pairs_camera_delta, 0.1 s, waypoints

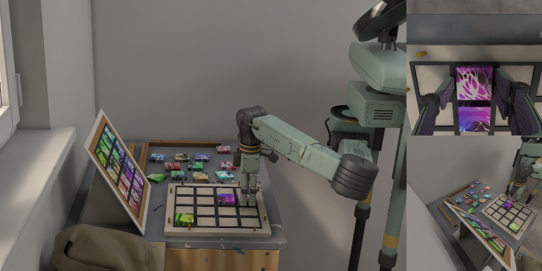R 131 179 1731, -3 93 37, 1 37 -93, 58. Base. Camera 847, 3 -93 -37

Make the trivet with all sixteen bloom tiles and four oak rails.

position x=-3 y=-22 z=+3 rotation rx=+0.2 ry=-0.6 rz=-0.3 grip=+1 | base forward=+0 left=+0 turn_left=+0.0
